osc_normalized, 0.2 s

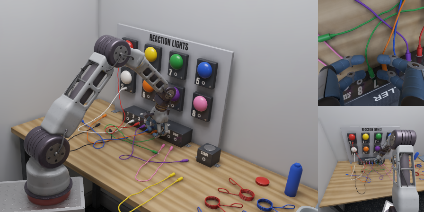R 666 -490 54, 21 7 -97, 91 35 23, 23, tips 18 -20 131, 18 20 131, -18 19 131, -18 -20 131. Base. Camera -925 -73 893, 89 -24 -39, -23 -97 8

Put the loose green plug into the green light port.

[-0.031, 0.041, 0.035, -0.017, 0.039, -0.222, 0.64, 0.000, 0.000, 0.000, 0.000, -0.006, 0.000, 0.000, 0.000, 0.000, 0.000, 0.000, 0.000, 0.000, 0.000, 0.000]
